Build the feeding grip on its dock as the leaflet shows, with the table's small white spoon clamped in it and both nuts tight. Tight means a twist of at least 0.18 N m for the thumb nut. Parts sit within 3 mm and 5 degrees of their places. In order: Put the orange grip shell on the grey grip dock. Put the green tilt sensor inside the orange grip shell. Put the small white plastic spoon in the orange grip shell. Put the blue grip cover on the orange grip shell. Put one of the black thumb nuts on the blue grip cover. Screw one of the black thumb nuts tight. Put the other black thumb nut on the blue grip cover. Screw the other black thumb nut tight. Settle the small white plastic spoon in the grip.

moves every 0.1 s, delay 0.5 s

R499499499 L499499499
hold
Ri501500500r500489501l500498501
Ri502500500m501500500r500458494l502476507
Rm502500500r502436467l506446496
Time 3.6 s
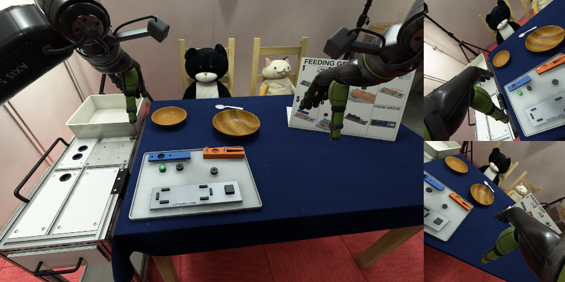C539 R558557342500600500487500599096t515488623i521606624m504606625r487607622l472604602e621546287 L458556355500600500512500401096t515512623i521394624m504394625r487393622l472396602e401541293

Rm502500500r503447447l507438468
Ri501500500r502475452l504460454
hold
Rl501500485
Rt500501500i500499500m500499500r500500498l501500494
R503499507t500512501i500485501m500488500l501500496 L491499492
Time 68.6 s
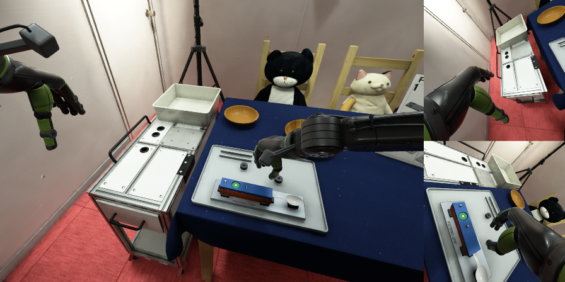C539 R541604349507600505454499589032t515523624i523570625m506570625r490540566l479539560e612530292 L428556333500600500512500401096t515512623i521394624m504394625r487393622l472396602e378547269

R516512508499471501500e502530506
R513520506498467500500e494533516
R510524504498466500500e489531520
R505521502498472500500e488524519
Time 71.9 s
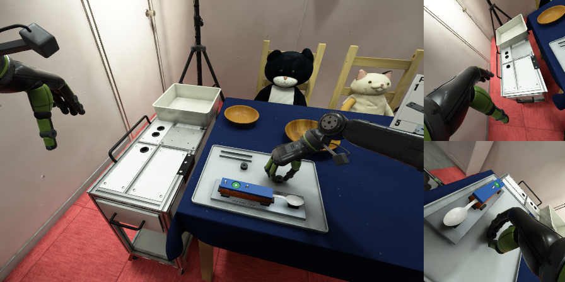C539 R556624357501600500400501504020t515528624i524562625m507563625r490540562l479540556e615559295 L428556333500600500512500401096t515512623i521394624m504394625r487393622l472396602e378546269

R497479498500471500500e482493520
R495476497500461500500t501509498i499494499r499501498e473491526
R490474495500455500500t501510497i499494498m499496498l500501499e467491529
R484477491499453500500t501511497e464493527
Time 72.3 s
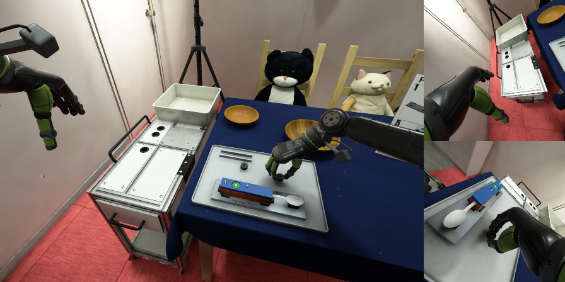C539 R556620357501600499400501503019t515528624i524562625m507563625r490540559l479540554e616558295 L428556333500600500512500401096t515512623i521394624m504394625r487393622l472396602e378546269

R479483489500453500500r500502499e463492525
R476490487500453500500i499494498e462494523
R475494486500453499500e462497521
R474498485499454499500e462492517
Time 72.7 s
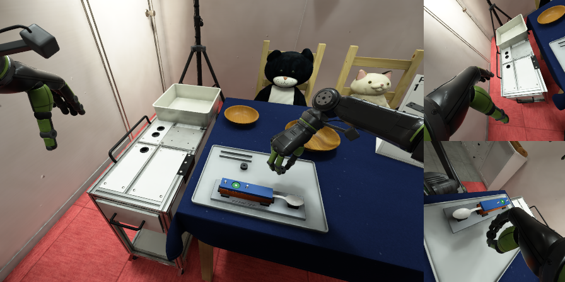C539 R554609356501600500414500448019t515528624i524562626m506563625r490542557l478541552e605555305 L428556333500600500512500401096t515512623i521394624m504394625r487393622l472396602e378546269

R473500485499454500500e462482514
R473500485500453500500e462474510
R474500485500453500500e465477507
R476504485500454500500e469488506
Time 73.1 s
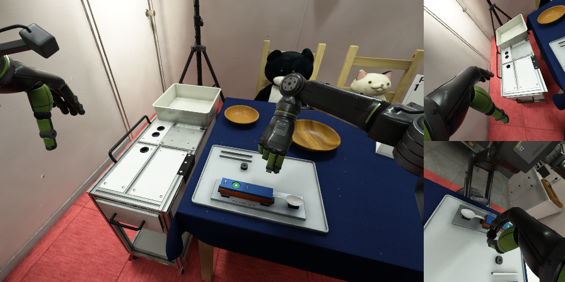C539 R545604351501600500468500405019t515529624i524562625m506563625r490543556l478542551e590552315 L428556333500600500512500401096t515512623i521394624m504394625r487393622l472396602e379546269

R480506488500461500500e475490503
R488508492500472500500e482490501
R495506496500483500500
R499502499500493501500
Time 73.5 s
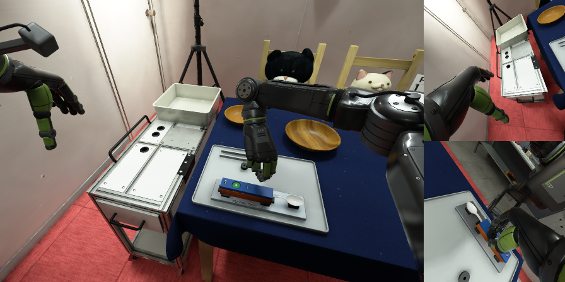C539 R534604346502600500529500404019t515529624i524562625m506563625r490543556l478542551e578545318 L428555333500600500512500401096t515512623i521394624m504394625r487393622l472396602e379546269

hold
hold
R501499499
hold
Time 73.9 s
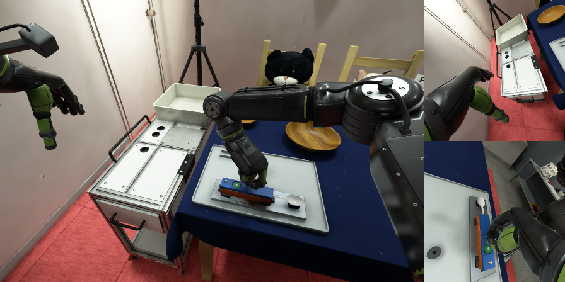C539 R527607341502600501572499431019t515529624i524562625m506563625r490543556l478542551e567540320 L428556333500600500512500401096t515512623i521394624m504394625r487393622l472396602e379546269

hold
R502500499
hold
hold
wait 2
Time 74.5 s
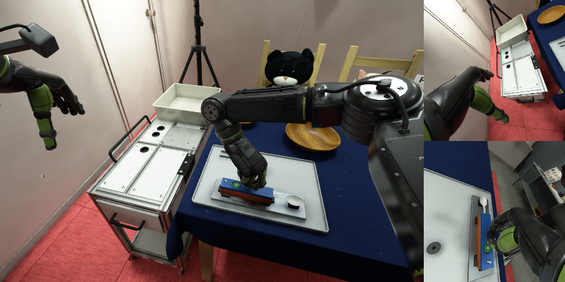C539 R527607341502600501574499433019t515529624i524562625m506563625r490543556l478542551e567540320 L428556333500600500512500401096t515512623i521394624m504394625r487393622l472396602e379546269

R501500500
R501503500
R501505499i499493498m501497499
R501504499
R501503499
R501502500
hold
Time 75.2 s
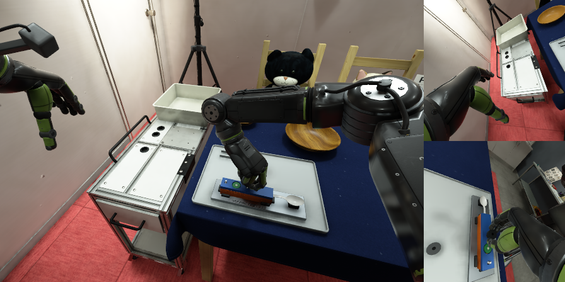C539 R527608342502600501574499433019t515529624i524562625m506563625r490543556l478542551e567540320 L428556333500600500512500401096t515512623i521394624m504394625r487393622l472396602e379546269

hold
R501500499500522500500
R501500499500544500500e510507500
R502500500500552500500
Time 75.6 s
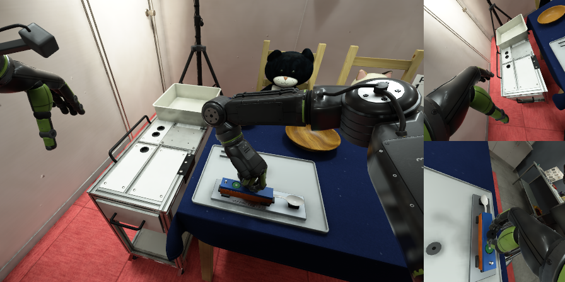C539 R527610341502600501574499433019t515529624i524562625m507563625r490543556l478542551e567541320 L428556333500600500512500401096t515512623i521394624m504394625r487393622l472396602e379546269

R502500499500553500500e526505495
R501500499500554500500
R501500499501554500500e537501489
R501500499501554500500t504510498m499496499
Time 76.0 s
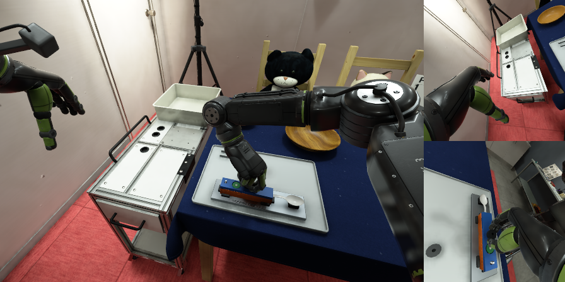C539 R527610342502600501566499424019t514529624i524562625m507563625r490543556l478542551e568543321 L428556333500600500512500401096t515512623i521394624m504394625r487393622l472396602e379546269

R501500499500554501500e543496480
R501500499500554501500
R501500499501554500500
R501500499501554500500
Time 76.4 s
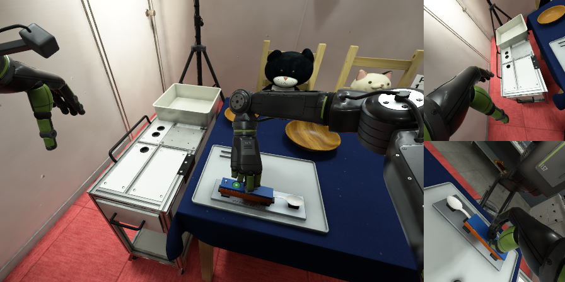C539 R528610342502600500493500400019t513529624i524562625m507564625r490543556l478542551e578545319 L428556333500600500512500401096t515512623i521394624m504394625r487393622l472396602e379546269

R501500499501553501500
R500500499501546501500
R500500499500539500500
R499500499500535500500e496467491
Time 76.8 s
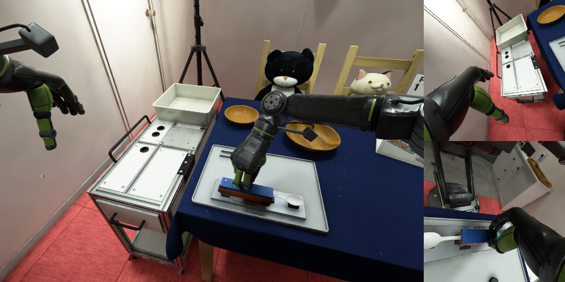C539 R527610342502600499423501436019t514529624i524562625m506563625r490543556l478542551e595543311 L428555333500600500512500401096t515512623i521394624m504394625r487393622l472396602e379546269

R499500498501529500500
R499500498500523500500
R499500498500520500500t504511497e487478499
R500500498500519500500e496493499
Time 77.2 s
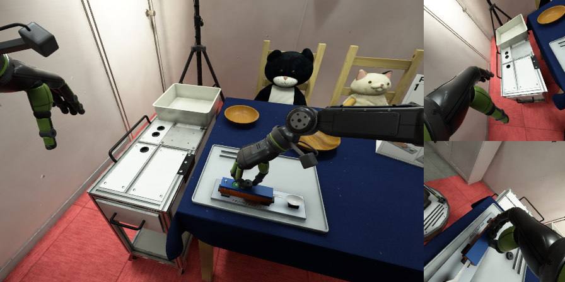C539 R527610342501600500400501507019t515529624i524562625m506563625r490543556l478542551e608538300 L428555333500600500512500401096t515512623i521394624m504394625r487393622l472396602e379546269

R500501498500519500500e503506501
R500501498500524499500e510520503
R500500499500533499500e511533507
R501500500500540500500e505536512
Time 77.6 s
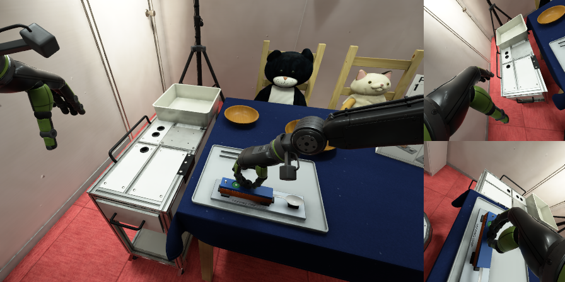C539 R527611342501600500413501549019t515529624i524561625m506563625r490543556l478542551e604524297 L428556333500600500512500401096t515512623i521394624m504394625r487393622l472396602e379546269

R501500500501546500500
R501500500501552499500
R500500500500554499500
R500500500500555499500
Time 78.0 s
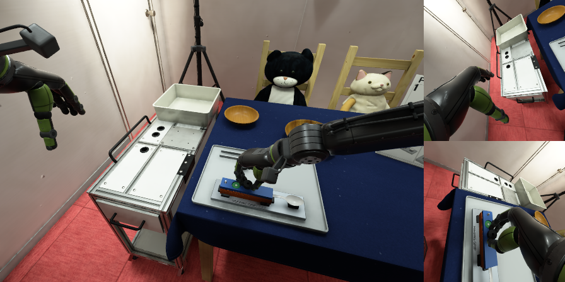C539 R527611342501600500432501573018t515529624i524561625m506563625r490543556l478542551e605526297 L428556333500600500512500401096t515512623i521394624m504394625r487393622l472396602e379546269

R500500499500555499500e450500526
R501500499500554499500e450496520
R501500499499554499500
R501500499499553499500e463505512
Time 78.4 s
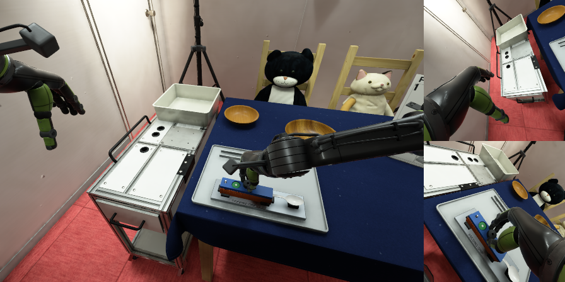C539 R527610342500600500492500600019t516529624i524562625m506563625r490543556l478542551e601534305 L428555333500600500512500401096t515512623i521394624m504394625r487393622l472396602e378546269

R500500498499537499500
R500500498499515499500
hold
hold
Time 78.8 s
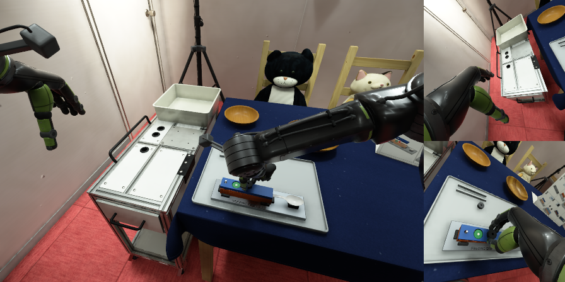C539 R527611342500600502566499575019t515529624i524562625m506563625r490543556l478542551e581534315 L428556333500600500512500401096t515512623i521394624m504394625r487393622l472396602e379547269

R501500499499499500500t502509498m500498499
R501499499499496500500t501504499i499497499m500499500
R501498498499487500500t500499500i500501500m500501500e504494497
R501498498500477500500t500497500i500503500m500503500
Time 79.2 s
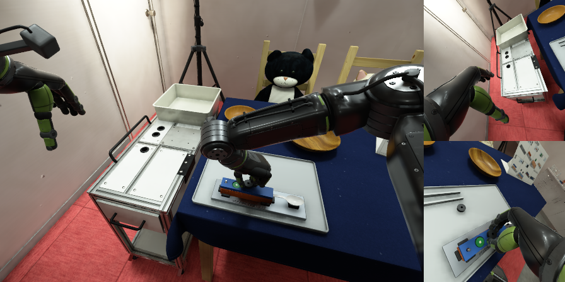C539 R528610342501600502595499532018t515529624i524562625m506563625r490543556l478542551e572535318 L428556333500600500512500401096t515512623i521394624m504394625r487393622l472396602e379547269

R501498499500462500500t500495500i500504500m500505500
R501498499500450500500i500504500e533492487
R501499498500446500500t500498500i500504500m500504500r500499501l500500501
R501499498500445501500i500503500r500498503e547498478
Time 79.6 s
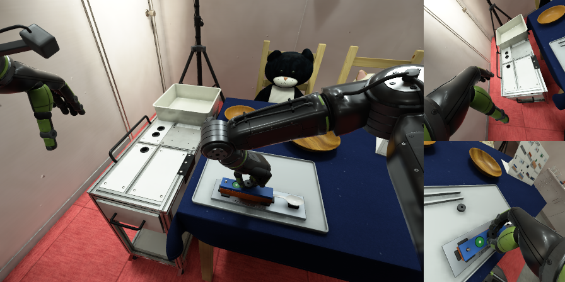C539 R527610342501600501593499536019t515529624i524562625m506563625r490543556l478542551e573534318 L428556333500600500512500401096t515512623i521394624m504394625r487393622l472396602e379547269

R501499499500444501500r500496505l501498505
R501498499500445501500t499500500i500501500r500498506l500499503
R501499499500450501500l501498506e540505472
R501499500500454501500e525496477
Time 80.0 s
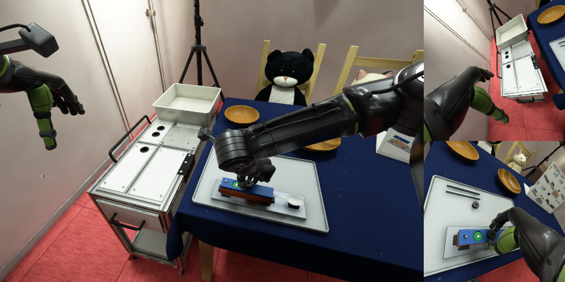C539 R528610342501600501564499577028t516524624i524566625m506568625r490543556l478542551e581532314 L428556333500600500512500401096t515512623i521394624m504394625r487393622l472396602e379546269

R501499500500460501500r500500502
R500498500500467501500r500500502l500500502e506491490
R500498501500472501500r500500502
R501498501500474501500r500500502e504506498
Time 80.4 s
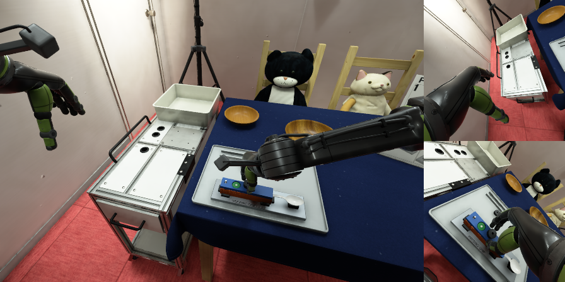C539 R527610341501600500487500599031t516524624i524569625m506570625r490540561l478540555e601533304 L428556333500600500512500401096t515512623i521394624m504394625r487393622l472396602e379547269

R501499501501474500500e510524500
R502499500501472500500e510533502
R502499500500470500500
R501499500500469500500
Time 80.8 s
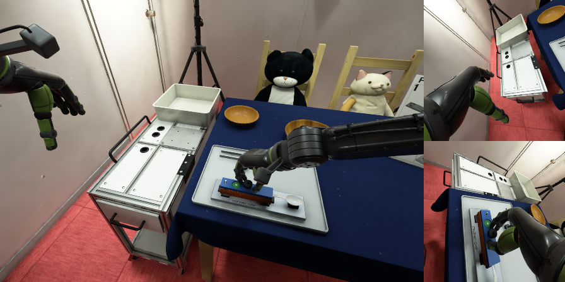C539 R528611341501600499433501574031t515524624i524570625m506570625r490540564l479539559e608530297 L428556333500600500512500401096t515512623i521394624m504394625r487393622l472396602e378547269

R500499499500465500500
R500499499500459501500
R500499500500454501500
R500499500500449500500e468511527
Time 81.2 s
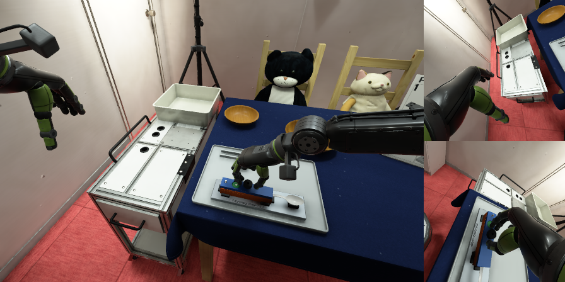C539 R528610342501600500409501542031t515524624i524570625m506570625r490540566l478539560e611537297 L428556333500600500512500401096t515512623i521394624m504394625r487393622l472396602e379546269

R500499499500446500500
R499499499500444500500e456503527
R500500499500444500500
R500499500501444499500e453499521
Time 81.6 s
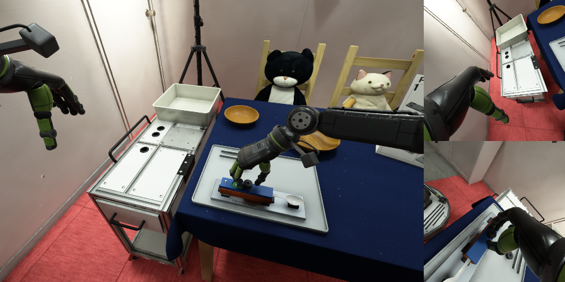C539 R528610342501600499402501482031t515524624i524570625m506570625r490540566l478539560e606548304 L428555333500600500512500401096t515512623i521394624m504394625r487393622l472396602e379546269

R500500500501444499500
R500499500501444499500e461496512
R500500499501444499500e465486508
R501499499501444499500e472480504
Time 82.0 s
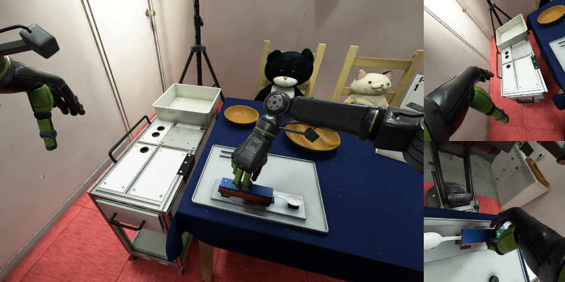C539 R528610342501600500437500423031t515524624i524570625m506570625r490540566l478539560e593551313 L428556333500600500512500401096t515512623i521394624m504394625r487393622l472396602e379546269

R501499499501449499500e478477501
R501499500501469499500
hold
hold
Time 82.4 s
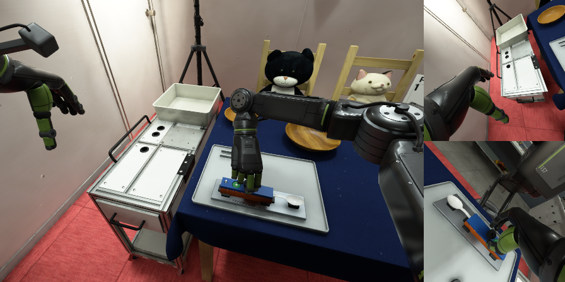C539 R527610342500600500525500403031t515524624i524570625m506570625r490540566l478539560e572548320 L428556333500600500512500401096t515512623i521394624m504394625r487393622l472396602e379546269

R501499500500500500500
R501499499
Rt500504500i500495500m500495500
hold
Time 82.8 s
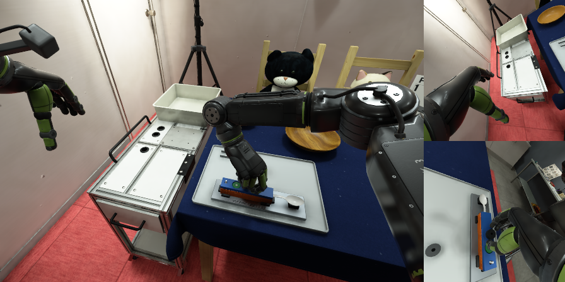C539 R527610342501600501573499432031t515524624i524570625m506570625r490540566l478539560e567543321 L428556333500600500512500401096t515512623i521394624m504394625r487393622l472396602e379547269

Rt500504500i500495500m500495500
Rt500504500i500495500m500495500
hold
Rt500501500i500499500m500499500
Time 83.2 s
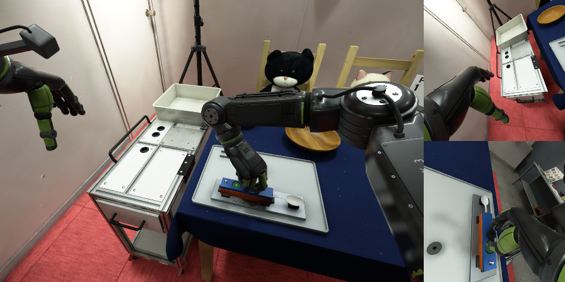C539 R527610342502600500574499433031t515524624i524570625m506570625r490540566l478539560e567543321 L428556333500600500512500401096t515512623i521394624m504394625r487393622l472396602e379547269

Rt501505499i499498499m500498499r500500499l500500499
Rt501509497i499496498m500497498r500500497l501500497
R501499500500505500500t501511497i499495498m500495498
R501500499500526500500t501511497i499493498m500494498r500500497e504504500
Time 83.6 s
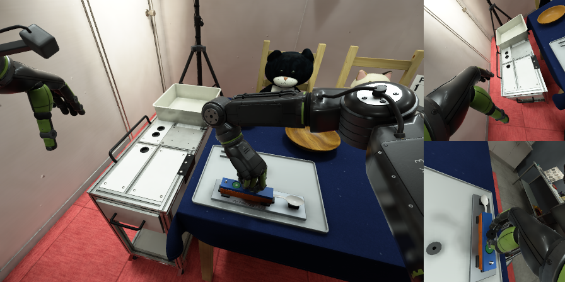C539 R527610342502600501574499433021t515528624i524564626m506564626r490540566l478539560e567543321 L428556333500600500512500401096t515512623i521394624m504394625r487393622l472396602e379547269

R501500499500546500500r500500497l501500497
R501500500500556500500e521508497
R501500500500558500500r500500497
R501500500501558500500r500500497l500500498e535501491
R501500499501558500500
R501499499501558500500e547497480
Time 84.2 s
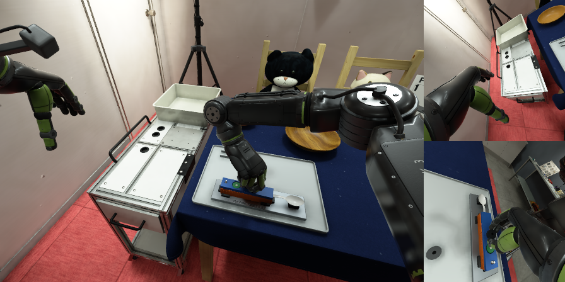C539 R527610342502600501562499422019t515529624i524563625m506563625r490540563l479539557e568543321 L428556333500600500512500401096t515512623i521394624m504394625r487393622l472396602e379546269

R502500499500558501500i499494499r500501498l500501498e547495476
R502500499500558501500
R501500499501557500500e540487470
R501500499501553500500t502511498r499501499l500501499
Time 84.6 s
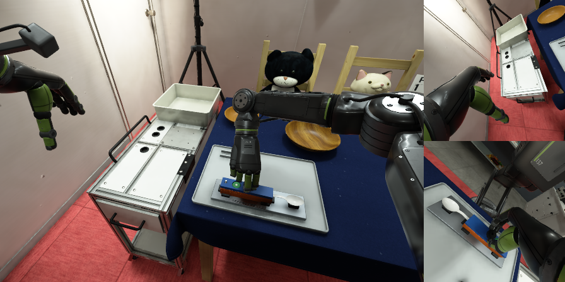C539 R527610342502600500483500402019t514529624i524562625m506563625r490540560l479539554e579545318 L428556333500600500512500401096t515512623i521394624m504394625r487393622l472396602e379546269

R501500498501549500500e519476477
R500500498501540501500
R500500498501528501500t503511497i499494498r500502500l500501500
R499500498500521500500
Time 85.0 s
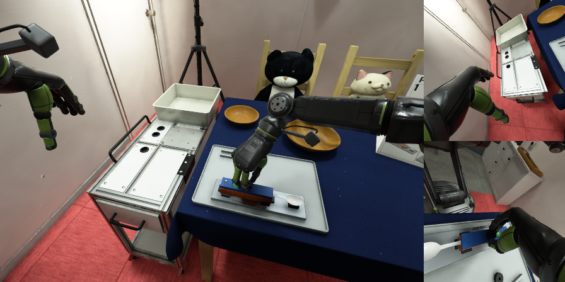C539 R527610342502600499414501450018t514529624i524562626m506563625r491540557l479540552e599543309 L428556333500600500512500401096t515512623i521394624m504394625r487393622l472396602e379546269

R499501498500519499500
R500500498500519499500e487475498
R500500498500519499500e494487498
R500501497500520500500e499497499
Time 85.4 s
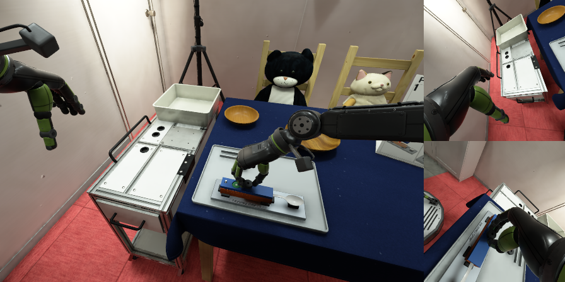C539 R528611342500600500403500524018t514529624i524562626m506563625r490541556l478541551e608532298 L428556333500600500512500401096t515512623i521394624m504394625r487393622l472396602e379547269

R500500497500521500500e504506500
R501500498500521500500e509517501
R501501500500522500500e511524503
R501500500500522499500e508525505
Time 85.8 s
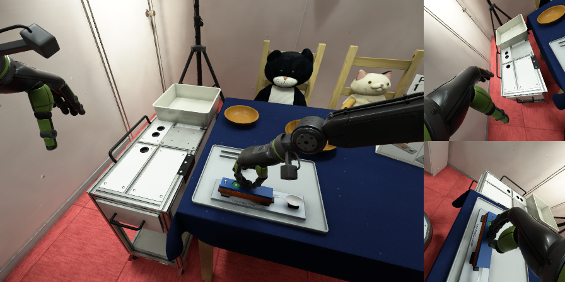C539 R528611342501600500412501548018t515529624i524562625m506562625r490543556l478542551e604523297 L428556333500600500512500401096t515512623i521394624m504394625r487393622l472396602e379546269

R501500499500526499500e503526509
R501500499500538499500e493526517
R501500499500549500500
R500500499500555500500
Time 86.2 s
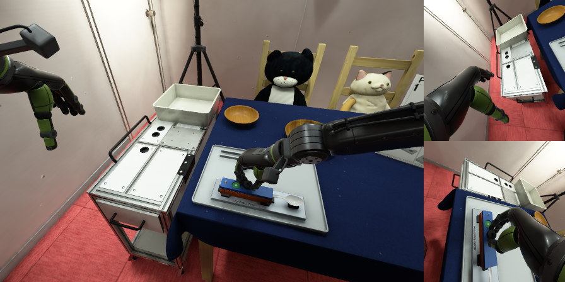C539 R527610342500600500430500572018t515529624i524562625m506562625r490543556l478542551e606525297 L428556333500600500512500401096t515512623i521394624m504394625r487393622l472396602e379547269

R500500499500558499500e449497532
R500500499500559498500e444494529
R500500499500559498500e446498524
R500500499499559499500e454504518
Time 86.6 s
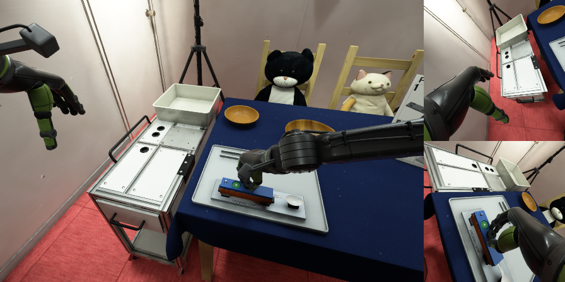C539 R527611342501600500466500594018t515529624i524562625m506562625r490543556l478542551e606536301 L428556333500600500512500401096t515512623i521394624m504394625r487393622l472396602e378546269

R500500498499555499500e460500512
R500500498499535499500e473496506
hold
hold
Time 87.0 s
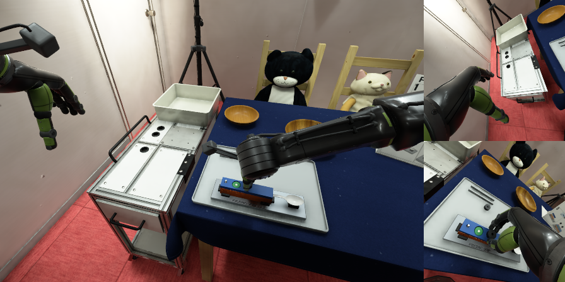C539 R527610342500600501547499588018t515529624i524562625m506562625r490543556l478542551e588536313 L428555333500600500512500401096t515512623i521394624m504394625r487393622l472396602e379546269

hold
R500499498499499500500t502508498i499496499m500496498r500500499
R500499498499496500500t501503500i500499500m500499500r500500499
R501499499500487500500t500499500i500501500m500501500r500500501
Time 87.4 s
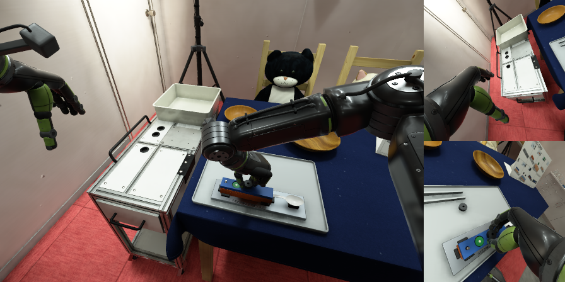C539 R527610342501600502594498534018t515529624i524562625m506563625r490543556l478542551e572535318 L428556333500600500512500401096t515512623i521394624m504394625r487393622l472396602e379546269

R501499499500476500500t500497500i500503500m500503500r500500501
R501499499500463500500t499495500i500505500m500505500e522493492
R501499499500451500500t499494500i500507500m500507500r500500503l501498502e533491487
R501499499500445501500t500497500i500505500r500500504l500499503
